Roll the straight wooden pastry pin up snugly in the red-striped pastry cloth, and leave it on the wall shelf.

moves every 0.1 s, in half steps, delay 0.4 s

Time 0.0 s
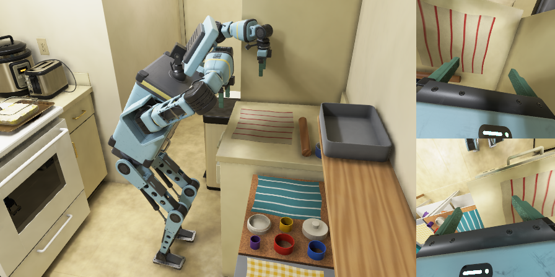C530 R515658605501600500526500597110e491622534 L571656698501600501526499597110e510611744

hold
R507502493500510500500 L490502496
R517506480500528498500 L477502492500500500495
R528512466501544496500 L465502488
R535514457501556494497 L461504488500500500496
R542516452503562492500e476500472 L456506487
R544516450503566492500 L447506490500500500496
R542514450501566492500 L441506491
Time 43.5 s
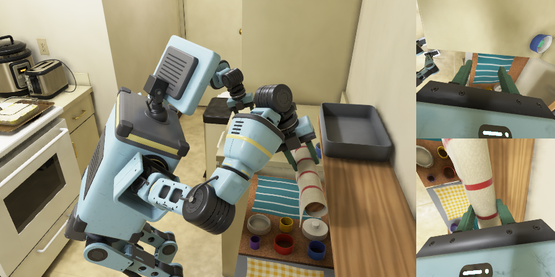C530 R564632437547588495588453489046e499634399 L542675583533594492592466479058e473634644

hold
hold
hold
hold
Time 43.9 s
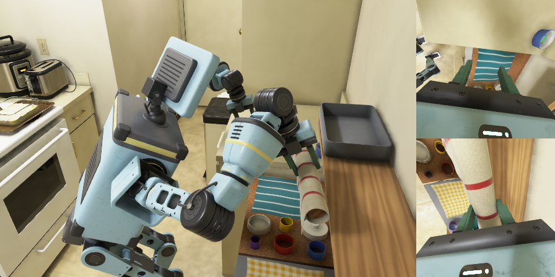C530 R564632433547588495588453489046e498634394 L541675578533594492592466479058e472634640

hold
hold
hold
hold
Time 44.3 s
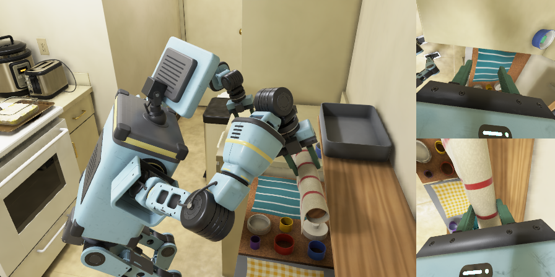C530 R564632433547588495588453489046e498634394 L541675578533594492592466479058e472634640

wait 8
R525500494498502498500
R555502484499502496500
R582504479499504494500
R599504475500506490500
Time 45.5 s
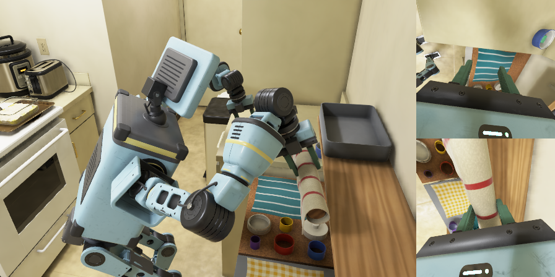C530 R564632432547588495588453489046e498634394 L541675578533594492592466479058e472634639

R605504474498506489500
R606504472498504489500
R606502472498504489500
R597504473497506491500
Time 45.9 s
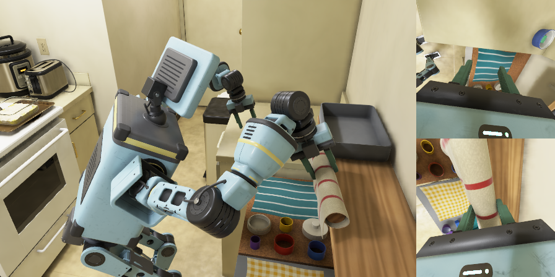C530 R577633429549587493586450487046e501634397 L541675578533594492592466479058e472634639

R568516482498504498500
R532530491501504508500
R492538499503502517500e507502507
R464542509505500521500e498504489
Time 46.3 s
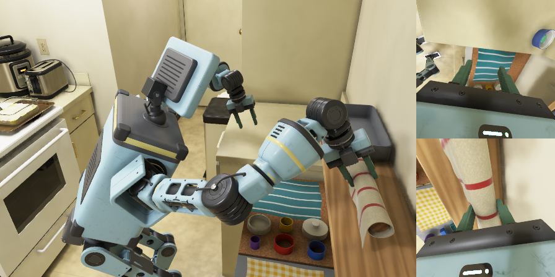C530 R598634423554584491583446485046e510632406 L541675578533594492592466479058e472634639

R454540509505500521500
R458538508505500521500
R473530506503500517500
R485524506502500511500
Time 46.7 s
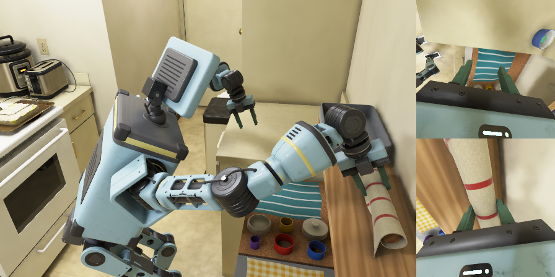C530 R605641421547588490586452482046e515632412 L541675578533594492592466479058e472633639

R493512503
hold
hold
hold
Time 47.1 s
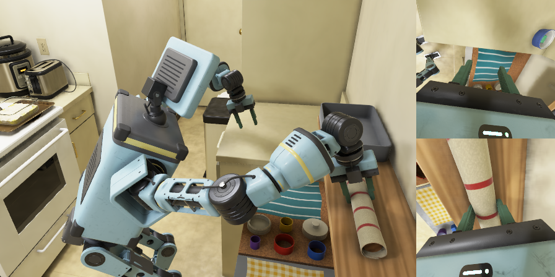C530 R598649423535593493591464481046e514635409 L541675578533594492592466479058e472634639

R498504500
R500502500499500504516
R500502500
R500500500
hold
R498496500500500498500
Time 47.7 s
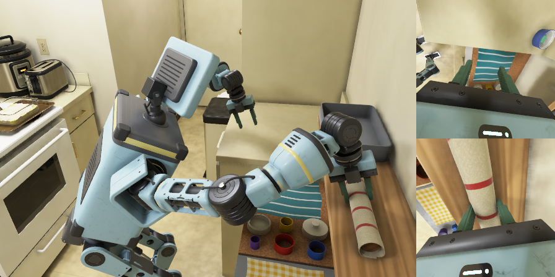C530 R597649423535593493591464481046e513635408 L541675578533594492592466479058e472634639

R494476501499500494500
R483454503500500490510
R460446510497500483500
R437452512496500477512
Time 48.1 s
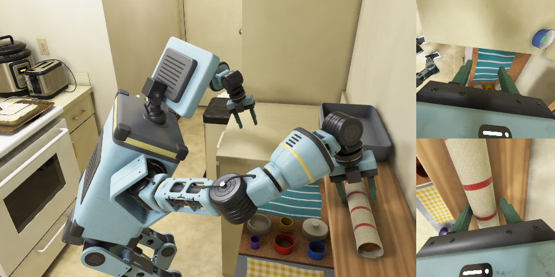C530 R597649423533594493592466481062e514635409 L541675578533594492592466479058e472634639

R423468514494500473500
R416484517494500473511
R412490518494500473500
R408490520495500471505e457540453
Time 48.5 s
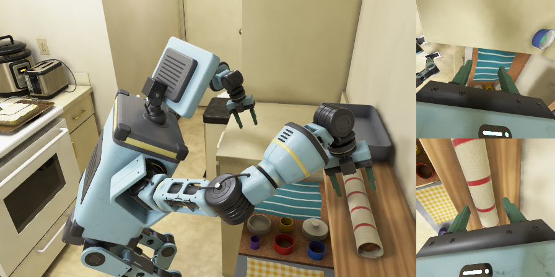C530 R593641424541591492589459481072e510633405 L541675578533594492592466479058e472634639

R416492517496500475500e469540465
R437494512497500481500
R464496509498500489500
hold
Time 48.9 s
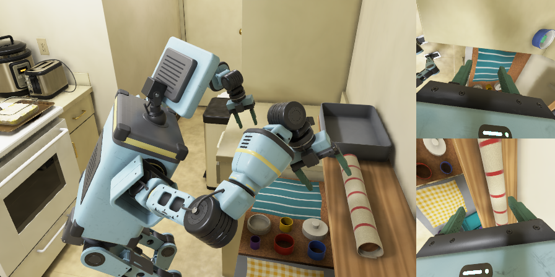C530 R575636428559580487578440483095e498639392 L541675578533594492592466479058e472634639

hold
hold
hold
hold
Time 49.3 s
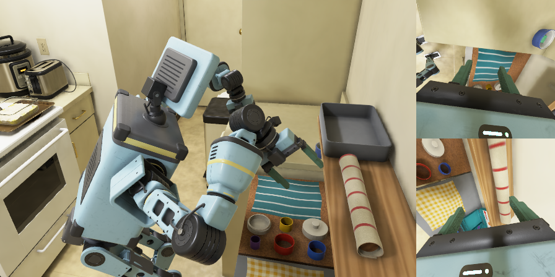C530 R561635430570569485568428485100e493645386 L541675578533594492592466479058e472634639

hold
R500500500
hold
hold
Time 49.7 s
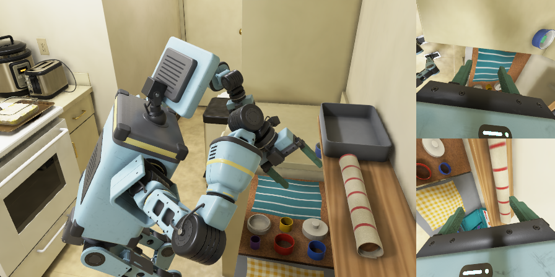C530 R561635430570570485568428485100e493645386 L541675578533594492592466479058e472634639

hold
hold
hold
hold
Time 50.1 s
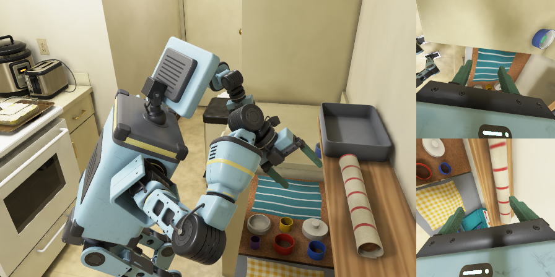C530 R561635431570570485568428485100e493645386 L541675578533594492592466479058e472634639

hold
hold
hold
hold
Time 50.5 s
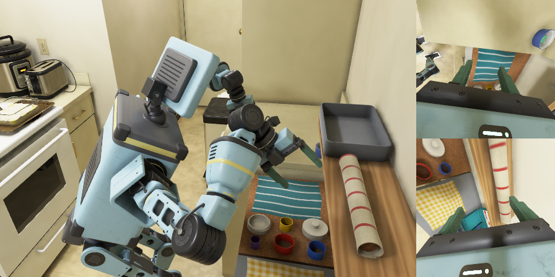C530 R561635431570570485568428485100e493645386 L541675578533594492592466479058e472634639

done
